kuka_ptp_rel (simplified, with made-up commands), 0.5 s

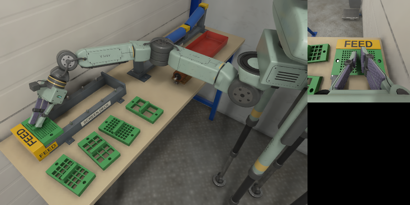R joints 22 94 -85 63 -66 54 -32, 934 275 94, 29 67 -68, 92 -38 1, 11. Torso joints 594. Base. Camera 404 635 682, 18 -68 -71, -96 -26 1

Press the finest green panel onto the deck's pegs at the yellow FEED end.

PTP_REL {A1 -0.09, A2 -2.15, A3 -1.06, A4 0.05, A5 -0.84, A6 -1.57, A7 -0.87}
GRIP(0.0)
